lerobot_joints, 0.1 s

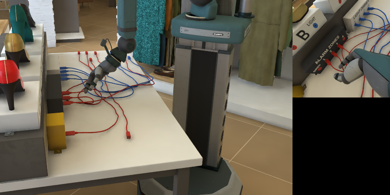R joints 43 55 125 -43 103, 457 -324 76, 87 0 -50, -32 -76 -56, 10, tips 15 29 124, 15 65 125, 6 44 74. Torso joints 699. Base. Camera 1583 372 628, -85 -34 -41, -38 93 2
{"j1.pos": 42.6, "j2.pos": 54.6, "j3.pos": 125.2, "j4.pos": -42.5, "j5.pos": 102.8, "grip.pos": 10, "thumb_x.pos": 15.3, "thumb_y.pos": 29.4, "thumb_z.pos": 123.9, "index_x.pos": 15.5, "index_y.pos": 65.0, "index_z.pos": 125.0, "middle_x.pos": 6.3, "middle_y.pos": 43.6, "middle_z.pos": 74.0, "t1.pos": 699.0, "forward.pos": 0.0, "left.pos": 0.0, "turn_left.pos": 0.0}

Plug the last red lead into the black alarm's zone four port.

{"j1.pos": 39.1, "j2.pos": 55.0, "j3.pos": 126.0, "j4.pos": -45.3, "j5.pos": 96.3, "grip.pos": 10, "thumb_x.pos": 15.1, "thumb_y.pos": 29.4, "thumb_z.pos": 123.9, "index_x.pos": 15.4, "index_y.pos": 64.8, "index_z.pos": 124.9, "middle_x.pos": 6.6, "middle_y.pos": 43.1, "middle_z.pos": 73.7, "t1.pos": 698.9, "forward.pos": 0.0, "left.pos": 0.0, "turn_left.pos": 0.0}
